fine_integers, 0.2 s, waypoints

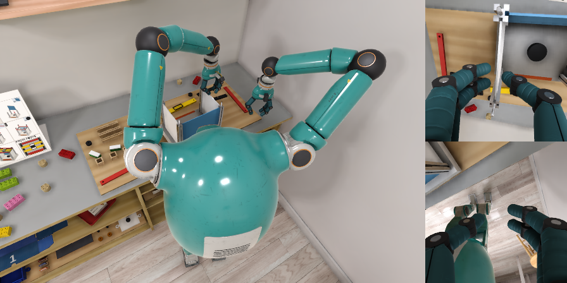R 299 -242 254, 0 1 -100, -6 -100 -1, 31, tips 0 -25 145, 12 23 147, -12 23 147. L 449 -67 263, 5 -11 -99, -39 91 -12, 14, tips 0 16 145, 12 -15 147, -12 -15 146. Base. Camera -383 159 1001, 58 -18 -79, -20 -98 8
29912,-24155,25377,-31320,958,11,3082,0,-2452,14516,1152,2336,14664,-1152,2344,14660,44944,-6664,26251,-6308,30484,-1813,1381,0,1608,14529,1152,-1497,14682,-1151,-1469,14641,0,0,0

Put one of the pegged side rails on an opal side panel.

29920,-24151,25375,-31323,957,12,3049,0,-2381,14516,1152,2285,14626,-1151,2289,14593,44995,-6692,26403,-6299,30488,-1807,1380,0,1567,14524,1152,-1552,14679,-1152,-1482,14636,-8,8,1
